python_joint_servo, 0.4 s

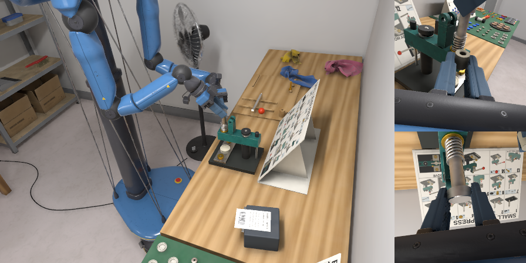R joints -26 -4 122 -8 -77 10, 498 -40 1019, 64 17 -75, -26 97 0, 33. L joints 5 -13 95 86 -65 84, 448 46 959, 49 -86 -12, -87 -49 1, 18. Torso joints 770. Base. Camera 884 -978 1717, -38 69 -61, 91 41 -10
right.servo_j([-0.460, -0.077, 2.136, -0.132, -1.343, 0.183])
right.gripper.move(0.033)
left.servo_j([0.087, -0.236, 1.651, 1.506, -1.131, 1.462])
left.gripper.move(0.018)
torso.move(0.770)
base.move(0.000, 0.000, 0.000)

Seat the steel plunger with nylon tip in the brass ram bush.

right.servo_j([-0.459, -0.093, 2.106, -0.132, -1.296, 0.188])
right.gripper.move(0.000)
left.servo_j([0.087, -0.236, 1.652, 1.506, -1.130, 1.463])
left.gripper.move(0.000)
